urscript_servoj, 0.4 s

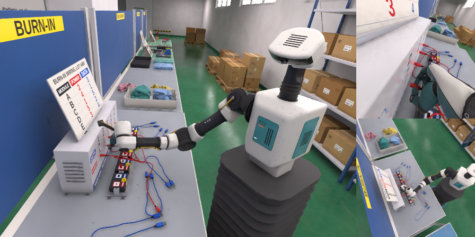R joints 27 31 73 -15 -94 114, 473 -593 950, 34 -20 -92, -51 -86 0, 1, tips 18 35 106, 19 56 108, 7 46 62, -10 43 55, -22 42 51. Torso joints 402. Base. Camera 733 376 1619, -52 -73 -44, -84 54 8
servoj([0.4650, 0.5334, 1.2759, -0.2648, -1.6451, 1.9899])
rq_move(254)
set_thumb([0.018, 0.035, 0.106])
set_index([0.019, 0.056, 0.108])
set_middle([0.007, 0.046, 0.062])
set_ring([-0.010, 0.043, 0.055])
set_little([-0.022, 0.042, 0.051])
set_torso([0.402])
set_base([0.000, 0.000, 0.0000])

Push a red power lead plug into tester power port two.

servoj([0.4851, 0.5270, 1.2502, -0.2751, -1.6423, 1.9898])
rq_move(255)
set_thumb([0.019, 0.044, 0.102])
set_index([0.021, 0.048, 0.103])
set_ring([-0.011, 0.044, 0.055])
set_little([-0.021, 0.042, 0.051])
set_base([0.000, 0.000, 0.0006])
